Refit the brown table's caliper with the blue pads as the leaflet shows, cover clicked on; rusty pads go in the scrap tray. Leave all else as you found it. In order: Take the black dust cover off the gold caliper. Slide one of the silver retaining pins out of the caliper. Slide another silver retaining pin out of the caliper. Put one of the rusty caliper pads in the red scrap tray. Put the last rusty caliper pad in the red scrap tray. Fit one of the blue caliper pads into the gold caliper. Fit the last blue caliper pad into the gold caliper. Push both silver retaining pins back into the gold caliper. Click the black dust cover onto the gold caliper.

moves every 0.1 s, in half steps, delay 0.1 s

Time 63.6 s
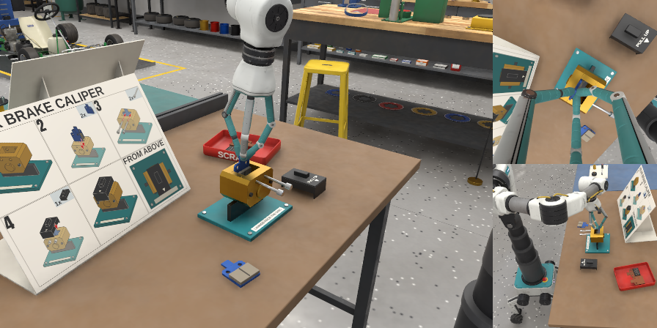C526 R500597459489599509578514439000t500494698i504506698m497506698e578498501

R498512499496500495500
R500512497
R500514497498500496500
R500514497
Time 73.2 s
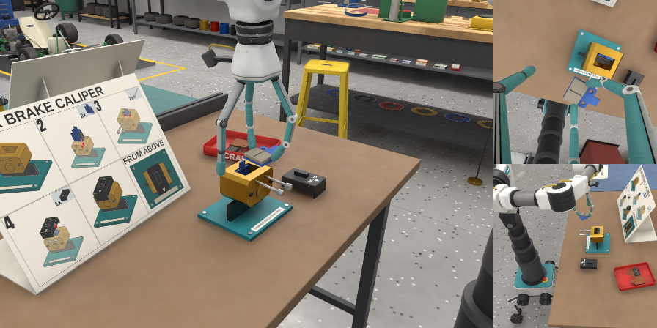C526 R507584435508599507579489560086t500413700i529513700m473513700e563494491

R485506551523598462500
R484508555518598459500
R483510560512598457500
R484510565506598458500
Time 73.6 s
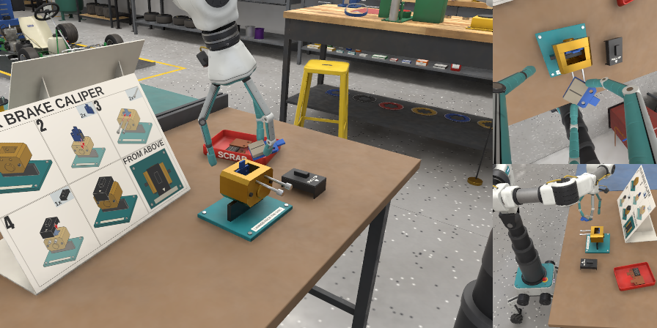C526 R506584442530595510594469514086t500413700i529513700m473513700e555496485

R486514567501594458500
R490532557498578466500
R494552542496558475500
R497564525496534485500
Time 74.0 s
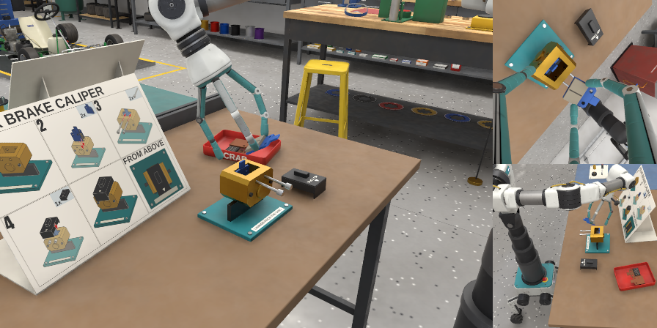C526 R505586452552585490578448465086t500413700i528513700m473513700e551506483

R500562510e488544489
R502544501
R500522497503502500500
hold
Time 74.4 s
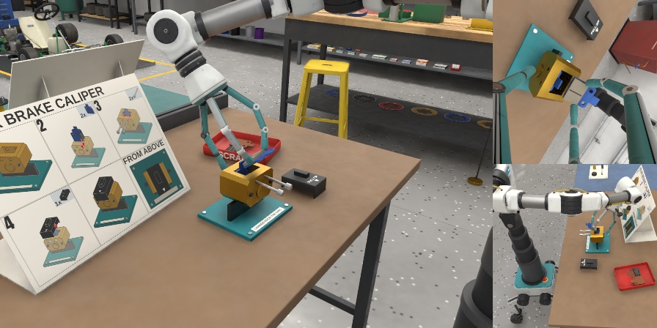C526 R505596455556579477564440452086t500413700i528513700m473513700e550514482

R500500497502500501500
hold
hold
R501504496503500502500
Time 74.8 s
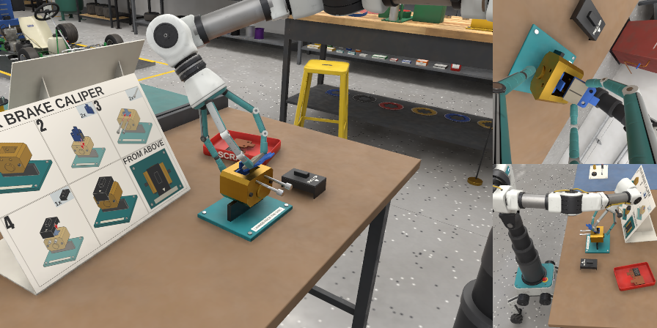C526 R504597455556580477564441451086t500413700i528513700m473513700e550514481

R502510494505500504500
R499510492
R498506493499502504500
R500504497490510510500
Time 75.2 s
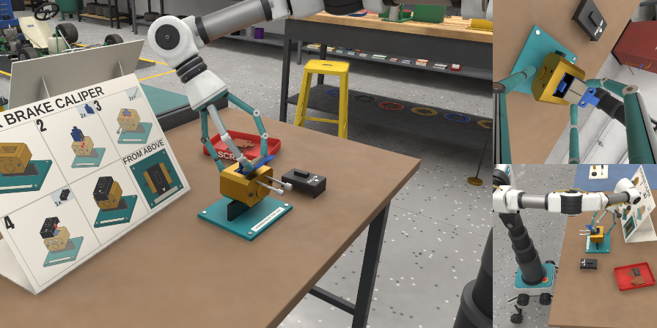C526 R505599455555581478565442450086t500413700i528513700m473513700e550514482

R502504504482518514500
R503506510482518514500i495502499m502502499
R499508512487512511500i492503498m503503499
R494512508492506507500i488504497m506504499
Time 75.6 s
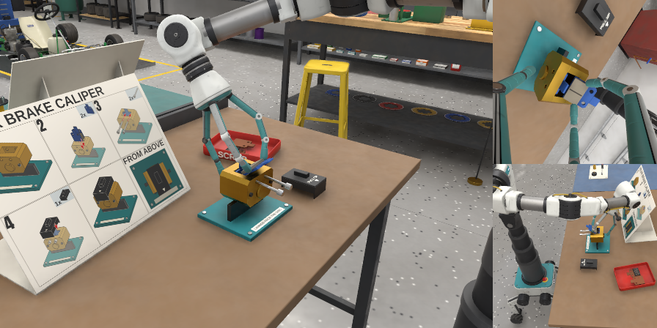C526 R504600455548582469565443449087t500413700i529513700m473514700e555516486

R492514507i485502497m510503499
R493510502i483499497m514501498
Ri482495496m517498497
hold
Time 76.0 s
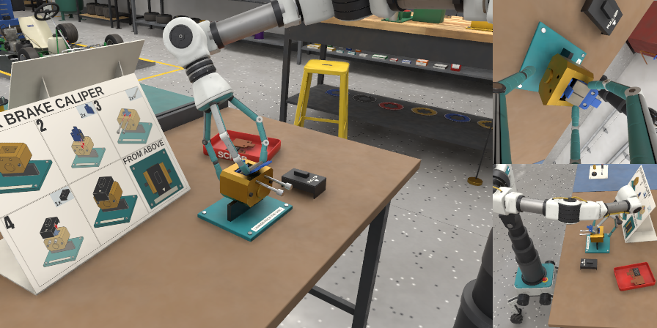C526 R503602457545582465565443450090t500413700i527518700m471518700e556518487

hold
hold
Ri513507500m487507500
Ri517510500m483510500
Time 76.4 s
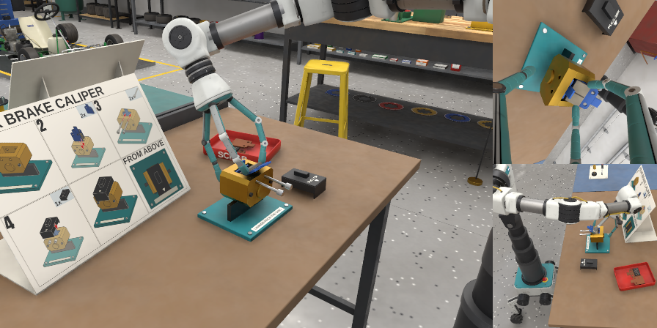C526 R503603457545582465565443450090t500413700i528518700m472518700e556518487

Ri518511500m481511500
R501498498i512506499m489505499
Ri500499500m500498499
Ri496496500m505496500
